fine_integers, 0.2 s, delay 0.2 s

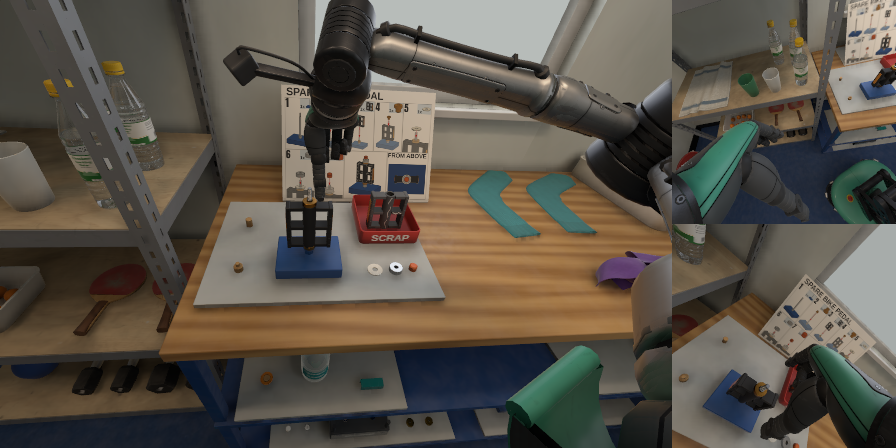R 511 -220 1060, -1 0 -100, 93 -38 -1, 63, tips 15 -6 124, 15 99 126, 6 44 74, -10 40 66, -21 39 59. L 402 346 1208, -31 -29 -91, -95 13 29, 96, tips 15 12 123, 21 -106 124, 4 -106 125, -13 -107 122, -28 -104 102. Base. Head -28 32. Camera 144 -42 1288, 67 -40 -63, -47 -88 7
51099,-22004,105985,-25992,-17504,129,6285,1502,-650,12404,1529,9902,12578,586,4368,7444,-985,4019,6600,-2108,3916,5932,40151,34633,120818,18283,-19902,-34,9600,1504,1201,12308,2109,-10566,12423,401,-10620,12530,-1254,-10690,12154,-2815,-10438,10222,0,0,0,-4901,5514

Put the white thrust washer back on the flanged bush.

47084,-27961,105124,-25987,-17499,133,3563,1562,1514,10675,1530,8444,11630,650,4279,7487,-990,4018,6599,-2082,3919,5947,40084,34584,120858,18289,-19908,-34,9600,1502,1201,12308,2110,-10566,12424,401,-10619,12530,-1255,-10690,12154,-2815,-10436,10223,11,0,4,-4901,5519
